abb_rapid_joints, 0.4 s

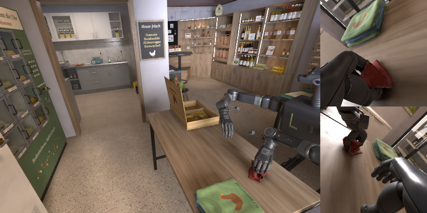R joints 98 67 -84 107 122 -47 -40, 500 -185 902, 12 29 -95, 35 88 31, 62, tips 15 8 124, 21 85 125, 4 85 125, -12 86 121, -28 88 109. L joints 106 19 -103 115 52 -104 123, 495 63 824, 13 6 -99, -87 -47 -14, 15, tips 15 -31 124, 21 -60 125, 4 -62 125, -12 -57 122, -28 -59 109. Torso joints 171. Base. Camera 1169 528 1543, -23 -88 -42, -96 28 -6
T_ROB_R: MoveAbsJ [98.2,66.9,-84.4,107.0,122.2,-46.8,-40.4], vmax, fine, tool0;
T_ROB_R: g_MoveTo 62.2;
T_ROB_R: Set_thumb [14.7,8.1,124.3];
T_ROB_R: Set_index [20.9,85.2,125.3];
T_ROB_R: Set_middle [4.5,85.3,124.9];
T_ROB_R: Set_ring [-12.3,85.7,121.5];
T_ROB_R: Set_little [-27.8,88.1,109.5];
T_ROB_L: MoveAbsJ [105.7,19.2,-102.6,114.7,52.4,-103.5,123.1], vmax, fine, tool0;
T_ROB_L: g_MoveTo 14.5;
T_ROB_L: Set_thumb [15.3,-31.2,123.8];
T_ROB_L: Set_index [21.2,-60.0,124.9];
T_ROB_L: Set_middle [4.3,-61.5,125.2];
T_ROB_L: Set_ring [-12.4,-57.1,121.9];
T_ROB_L: Set_little [-27.9,-58.6,109.2];
Set_torso [171.1];
Set_base [0.0,0.0,0.0];

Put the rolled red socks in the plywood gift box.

T_ROB_R: g_MoveTo 62.1;
T_ROB_R: Set_thumb [15.1,7.3,124.2];
T_ROB_R: Set_index [21.0,84.4,125.5];
T_ROB_R: Set_ring [-12.3,85.6,122.0];
T_ROB_R: Set_little [-27.7,88.3,109.4];
T_ROB_L: MoveAbsJ [106.7,20.0,-101.3,114.9,53.8,-103.2,121.2], vmax, fine, tool0;
T_ROB_L: g_MoveTo 0.0;
T_ROB_L: Set_thumb [15.3,-35.3,122.8];
T_ROB_L: Set_index [21.2,-57.1,124.7];
T_ROB_L: Set_middle [4.3,-59.1,124.3];
T_ROB_L: Set_ring [-12.4,-55.1,122.0];
T_ROB_L: Set_little [-27.8,-58.0,109.2];
Set_base [0.0,-0.2,0.0];
